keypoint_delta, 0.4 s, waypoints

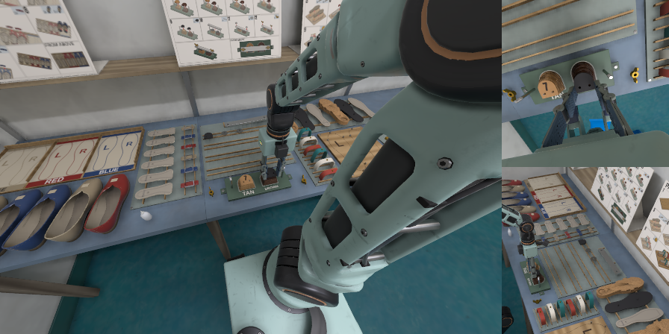R 75 476 374, 0 100 0, 97 0 25, 41. Base. Camera 553, 0 77 64, 100 0 0

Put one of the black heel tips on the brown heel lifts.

R500502503510500498490500494
